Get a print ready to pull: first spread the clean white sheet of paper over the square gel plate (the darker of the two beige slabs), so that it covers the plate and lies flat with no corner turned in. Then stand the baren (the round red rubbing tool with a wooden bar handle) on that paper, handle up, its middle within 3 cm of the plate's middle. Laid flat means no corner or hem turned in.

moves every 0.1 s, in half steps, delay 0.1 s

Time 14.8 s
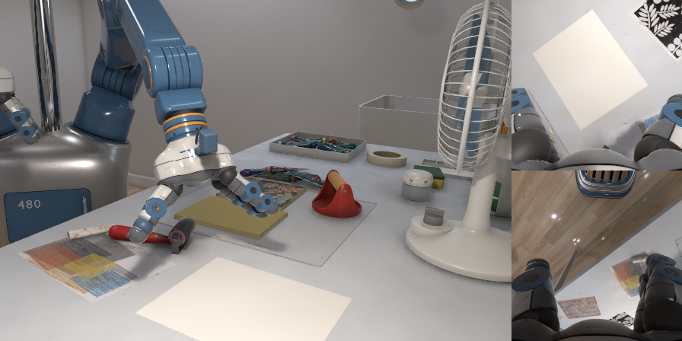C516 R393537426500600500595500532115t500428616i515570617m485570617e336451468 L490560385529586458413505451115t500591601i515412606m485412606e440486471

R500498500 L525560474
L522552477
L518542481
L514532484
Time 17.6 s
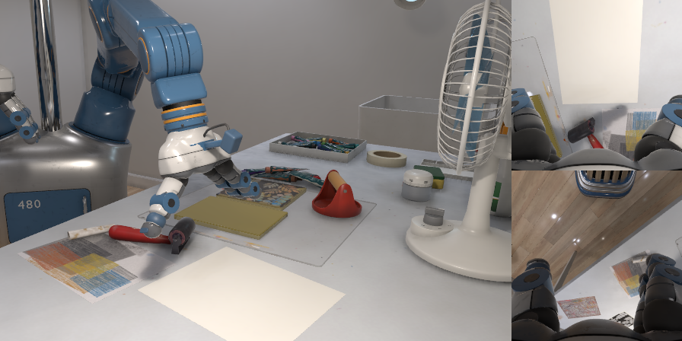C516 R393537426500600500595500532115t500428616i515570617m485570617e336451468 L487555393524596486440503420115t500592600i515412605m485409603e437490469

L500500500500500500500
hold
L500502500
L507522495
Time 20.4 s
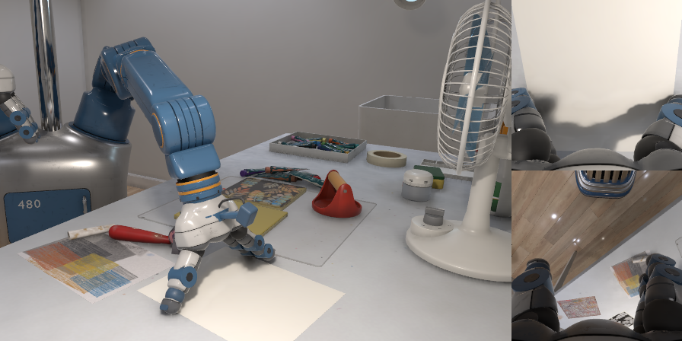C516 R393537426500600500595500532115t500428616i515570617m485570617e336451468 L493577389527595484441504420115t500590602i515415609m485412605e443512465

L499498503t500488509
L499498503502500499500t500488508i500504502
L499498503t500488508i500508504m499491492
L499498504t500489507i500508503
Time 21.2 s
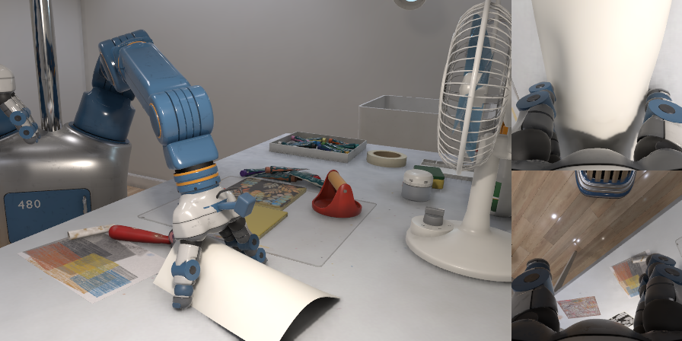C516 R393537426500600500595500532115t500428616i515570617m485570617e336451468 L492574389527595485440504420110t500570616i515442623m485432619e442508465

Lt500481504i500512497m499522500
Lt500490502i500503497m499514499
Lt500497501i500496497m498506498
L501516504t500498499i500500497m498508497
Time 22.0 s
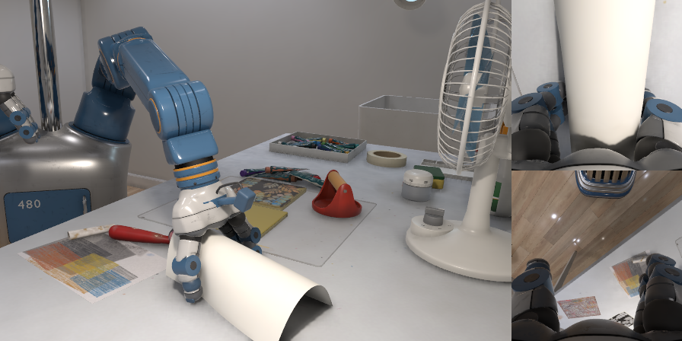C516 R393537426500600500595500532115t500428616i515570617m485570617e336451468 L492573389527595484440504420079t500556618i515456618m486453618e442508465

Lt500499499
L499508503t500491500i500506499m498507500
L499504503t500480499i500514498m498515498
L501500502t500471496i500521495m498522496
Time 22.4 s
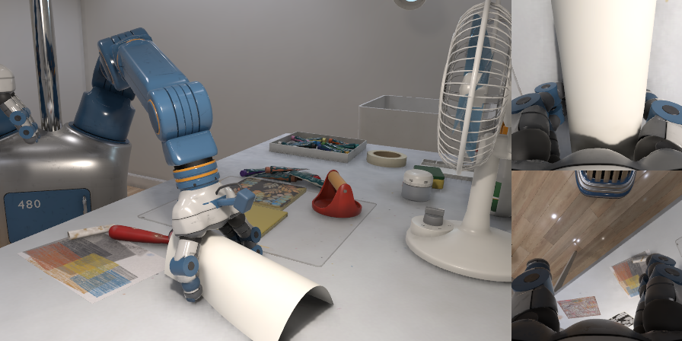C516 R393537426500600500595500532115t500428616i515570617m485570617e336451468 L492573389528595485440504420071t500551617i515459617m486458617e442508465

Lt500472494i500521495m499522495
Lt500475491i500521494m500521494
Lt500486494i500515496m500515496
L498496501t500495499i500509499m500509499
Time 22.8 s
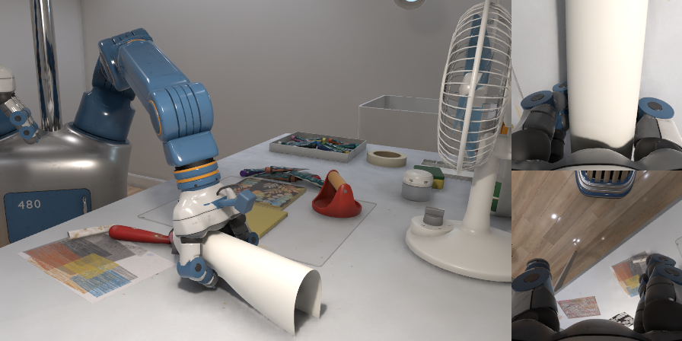C516 R393537426500600500595500532115t500428616i515570617m485570617e336451468 L492573389528595485441505420022t500524611i515479612m485479612e442508465

Lt500503503i500502502m500503502
Lt500507505i500498504m500498504
L500498500t500509505i500495504m500495504
Li500497503m500497503
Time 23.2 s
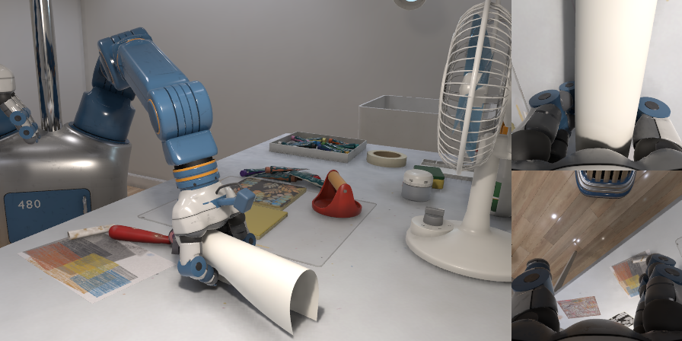C516 R393537426500600500595500532115t500428616i515570617m485570617e336451468 L492573389528595485440505420022t500526614i515482615m485482615e442508465

L501498502t500503502
L501484502
L500464500
L498452501
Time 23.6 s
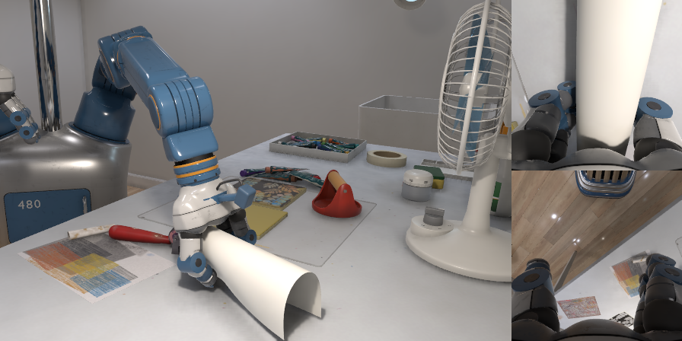C516 R393537426500600500595500532115t500428616i515570617m485570617e336451468 L492571389528595485441505420027t500529615i515480617m485480617e442507465

L499448503
L497444510t500501500
L494438519
L491434529
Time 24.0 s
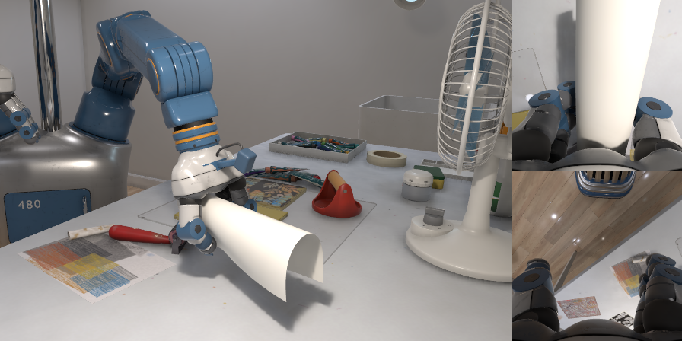C516 R393537426500600500595500532115t500428616i515570617m485570617e336451468 L491557391528595485440505420027t500530616i515480617m485480617e440496467

L489432534
L490440531
L492454524
L495472515
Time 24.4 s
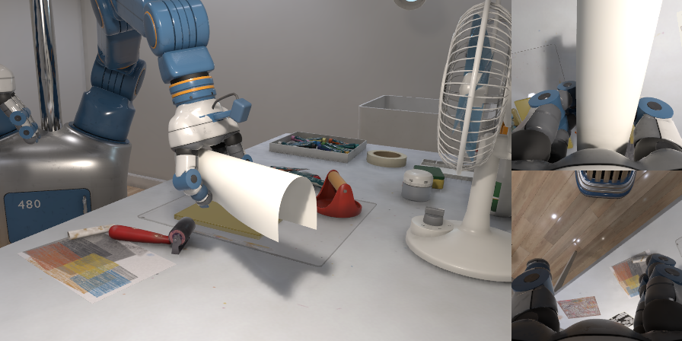C516 R393537426500600500595500532115t500428616i515570617m485570617e336451468 L489544398528595485440505420028t500530616i515480617m485481617e436481472

L498488507
hold
hold
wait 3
L498498529500498500500
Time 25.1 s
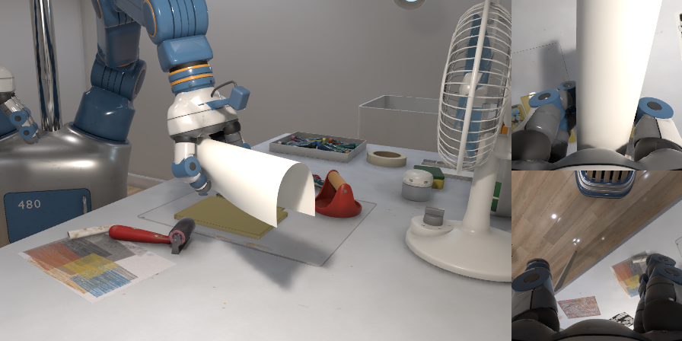C516 R393537426500600500595500532115t500428616i515570617m485570617e336451468 L489543399528595485441505420028t500530616i515480617m485481617e436480473

L496498561500494500500
L495496587500492500500
L494500600500492500500
L494500606500492500500
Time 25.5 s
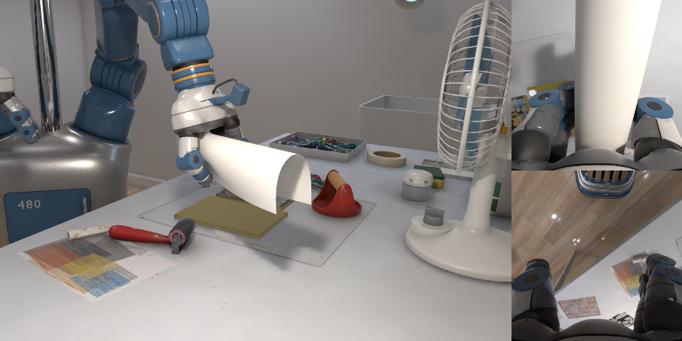C516 R393537426500600500595500532115t500428616i515570617m485570617e336451468 L488543413528595486444505417028t500530616i515480617m485481617e431465483

L495500608500490500500
L495500608503490501500
L495500608503492501500
L494502606502492499500
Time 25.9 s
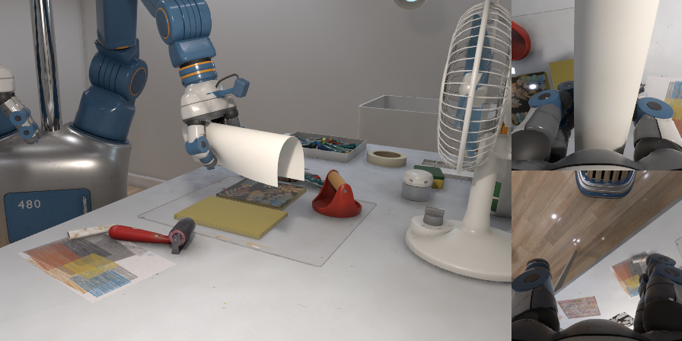C516 R393537426500600500595500532115t500428616i515570617m485570617e336451468 L487543434529595488449505414028t500530616i515480617m485481617e429455494

L494502606502490499500
L495500608500490500500
L496498608500490500500
L496500606503490501500
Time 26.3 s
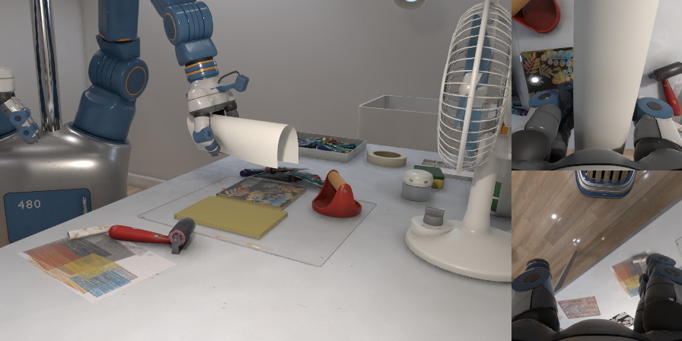C516 R393537426500600500595500532115t500428616i515570617m485570617e336451468 L486543461530595490456504410028t500530616i515480617m485481617e427444513

L495504604503490501500
L497514599502492499500e500484559
L505526590502492499500
L512546564
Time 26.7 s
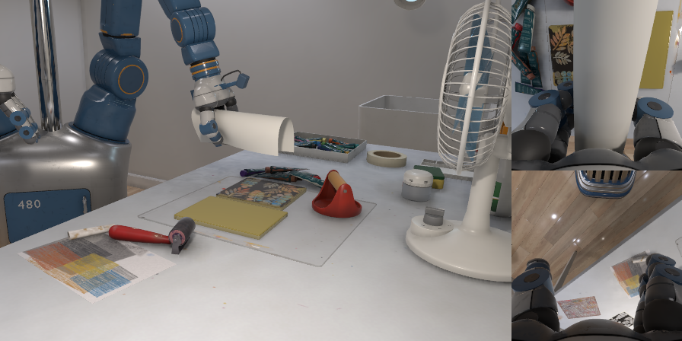C516 R393537426500600500595500532115t500428616i515570617m485570617e336451468 L485545481530595492461505408028t500530616i515480617m485481617e427441524

L520562533500496500500
L523566511
L522562496
L518552491
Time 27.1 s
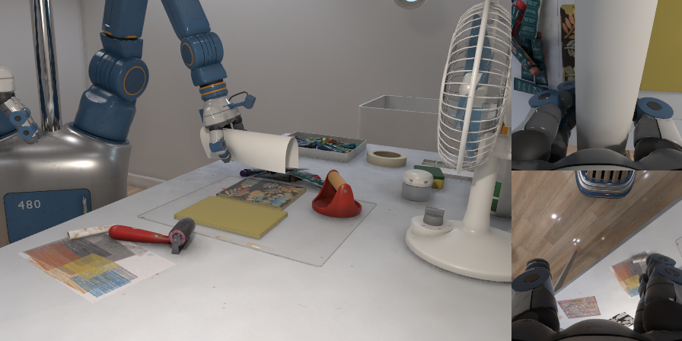C516 R393537426500600500595500532115t500428616i515570617m485570617e336451468 L490559490530595493464505407028t500530616i515480617m485481617e436445516

L514544493
L513534495500500500500
L511526496
L506514498
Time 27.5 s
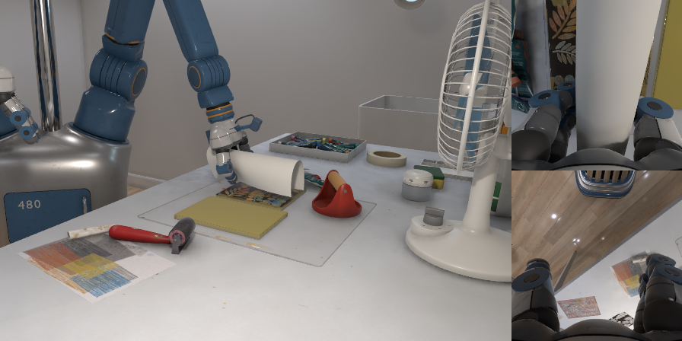C516 R393537426500600500595500532115t500428616i515570617m485570617e336451468 L493568488530595494464505407028t500530616i515480617m485481617e441449510

L500504500
hold
hold
hold
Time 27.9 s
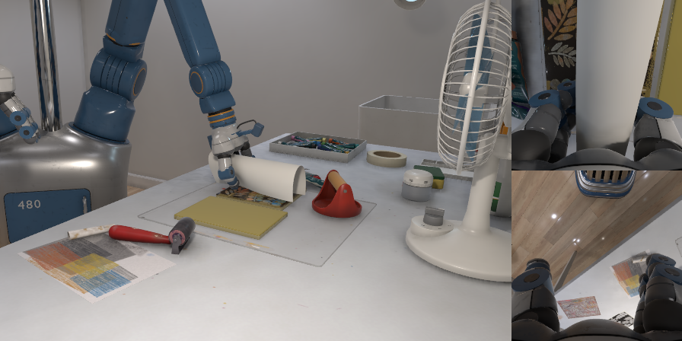C516 R393537426500600500595500532115t500428616i515570617m485570617e336451468 L493570488530595494464505407028t500530616i515480617m485481617e443451508

hold
Lt500501500i500499501m500499501
L500500500t500516503i500482505m500482505
Lt500543498i500450500m500450500
Lt500554488i500436488m500435489
Lt500546481i500449485m499440484
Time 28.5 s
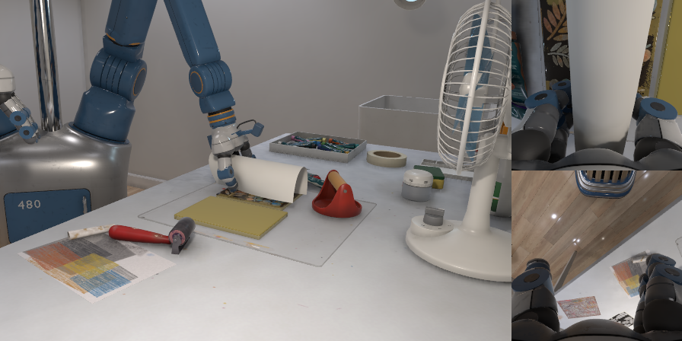C516 R393537426500600500595500532115t500428616i515570617m485570617e336451468 L493569487530595493464505407055t500545619i515464622m486471620e442450508

Lt500528483i500467482m499460480
Li500483487
hold
Lm500496496
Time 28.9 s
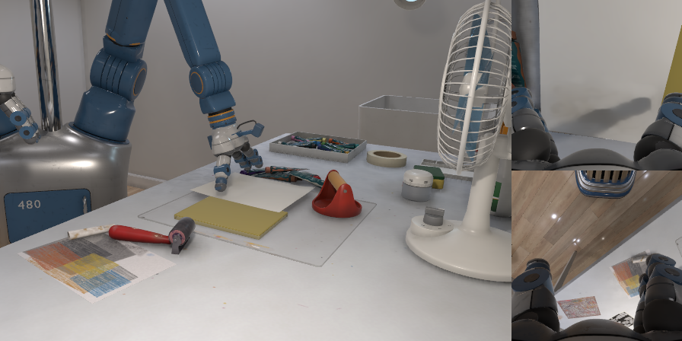C516 R393537426500600500595500532115t500428616i515570617m485570617e336451468 L493570488530595494464505407115t500590601i515412605m485412605e443451508

hold
hold
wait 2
L500502500
hold
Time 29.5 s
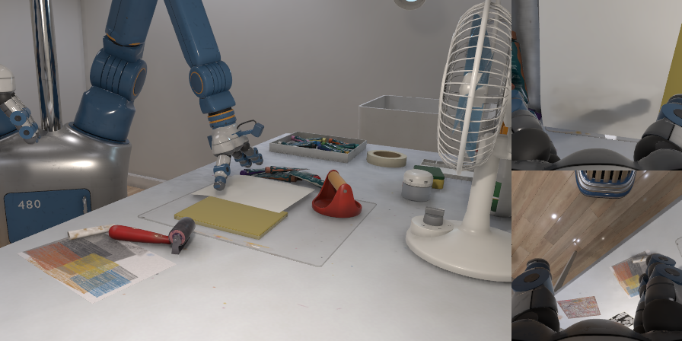C516 R393537426500600500595500532115t500428616i515570617m485570617e336451468 L493570488530595494464505407115t500591600i515409603m485410604e443451508

L501502502
L501504502
hold
L500498500
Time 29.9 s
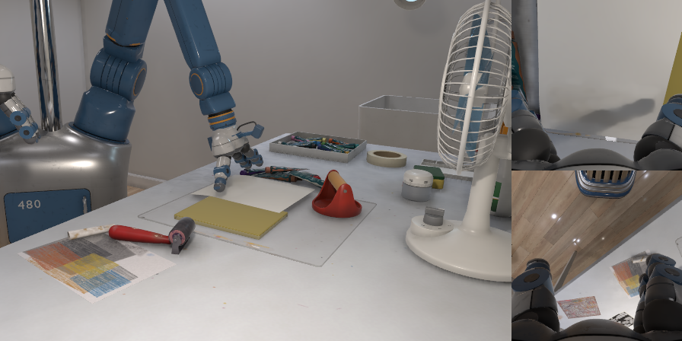C516 R393537426500600500595500532115t500428616i515570617m485570617e336451468 L494571488530595493464505407115t500591600i515409603m485410604e443451508

L498480501
L496460501
L488448502
L482442504
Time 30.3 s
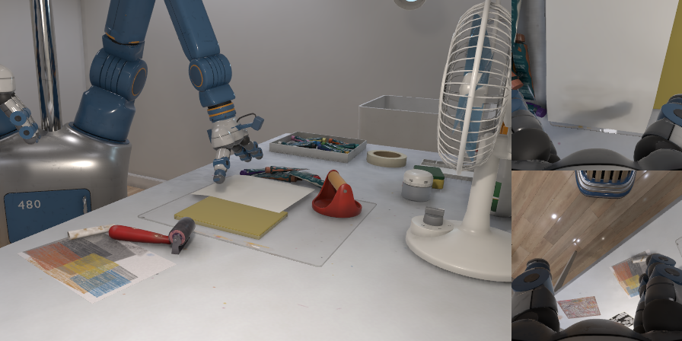C516 R393537426500600500595500532115t500428616i515570617m485570617e336451468 L492563488530595493464505407115t500591600i515409603m485410604e439447513

L479438506
L477440506e460472555
L479452506e470480547
L484466504
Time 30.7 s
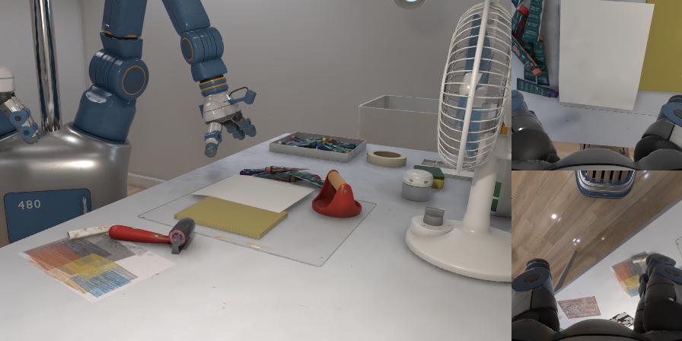C516 R393537426500600500595500532115t500428616i515570617m485570617e336451468 L488551489530595493464505407115t500591600i515409603m485410604e431441524

L492482501
L498494501
hold
hold
L514494493503508501500t500497503i500503503m500502501
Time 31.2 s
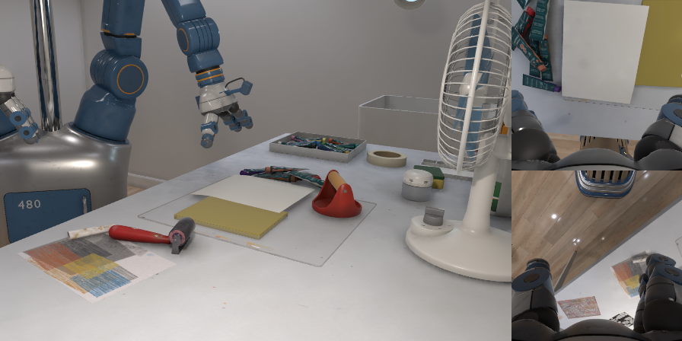C516 R393537426500600500595500532115t500428616i515570617m485570617e336451468 L487548489530595493464505407115t500591600i515409603m485410604e429440526

L531488485503518503500t500492508i500508507m500507506
L546486481504524505500t500489510i500512509m500510508
L554482478506530506500t500489509
L557480475506532506500t500488508i500510507m500504502
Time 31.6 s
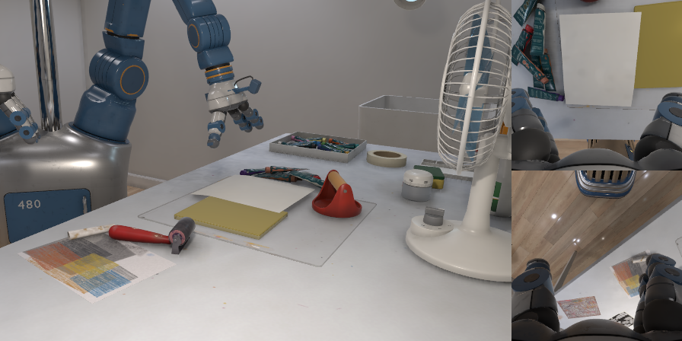C516 R393537426500600500595500532115t500428616i515570617m485570617e336451468 L494546486526596492451507413115t500584608i515417609m485419611e439442529

L558480473506532506500t500489507i500512507m500504502
L559482474506532506500t500488505i500511506m500508504
L557484475507532508500t500489503i500512504m500512503
L557486475505532509500t500489501i500511502m500515501
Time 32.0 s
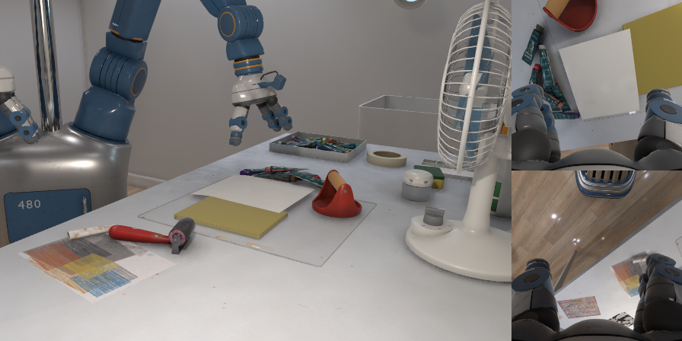C516 R393537426500600500595500532115t500428616i515570617m485570617e336451468 L507542480519598492431508428115t500571615i515429616m485428617e446447523

L557490475505532507500t500488500i500513500
L559492474506532506500t500489500i500511500m500507498
L559494474506532506500t500489500i500511500m500508499
L557498475506534506500t500489500i500511500m500510500
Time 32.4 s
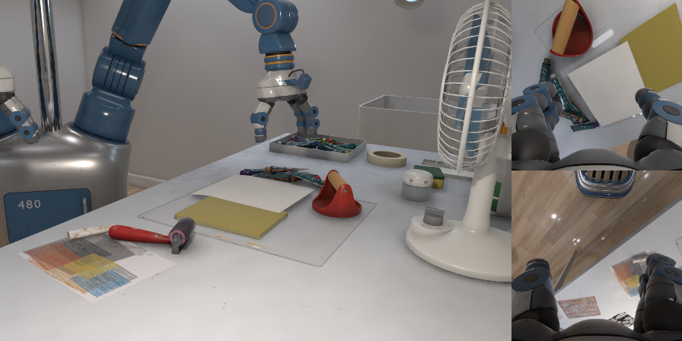C516 R393537426500600500595500532115t500428616i515570617m485570617e336451468 L520539474511599493415506448092t500557616i515443618m485442618e455455513

L557498475506532506500t500489500i500511500m500511500
L559500474506532506500t500489500i500511500m500511500
L559502474506532506500t500489500i500511500m500511500
L555502476506530504500t500495500i500510500m500511500
